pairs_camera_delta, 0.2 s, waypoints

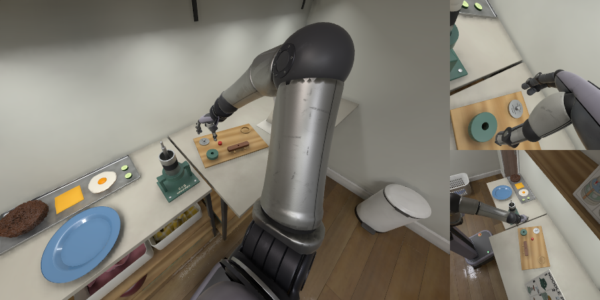R -75 -63 629, -1 69 73, -82 -41 39, 71, tips 12 -2 105, 20 81 105, 5 81 105, -8 34 56. Base. Head -49 47. Camera 585, 0 -68 -73

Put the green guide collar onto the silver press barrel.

position x=+10 y=+16 z=+32 rotation rx=+0.5 ry=+6.5 rz=+7.0 grip=+1 thumb thumb_x=+0 thumb_y=+0 thumb_z=+0 index index_x=+0 index_y=+0 index_z=+0 middle middle_x=+0 middle_y=+0 middle_z=+0 ring ring_x=+0 ring_y=+0 ring_z=+0 | base forward=+0 left=+0 turn_left=+0.0
